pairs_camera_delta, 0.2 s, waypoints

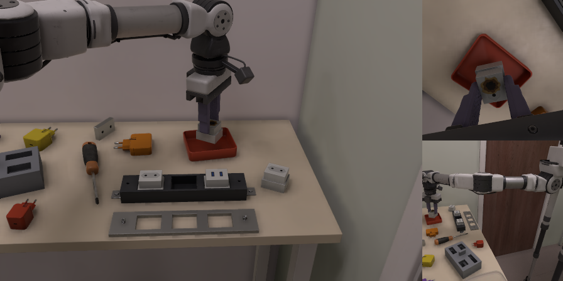R -4 -37 832, -1 85 53, -45 47 -76, 32. Base. Camera 474, 2 -85 -53

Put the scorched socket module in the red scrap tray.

position x=+1 y=+12 z=+9 rotation rx=+0.1 ry=+0.4 rz=+0.2 grip=-32 | base forward=+0 left=+0 turn_left=+0.0
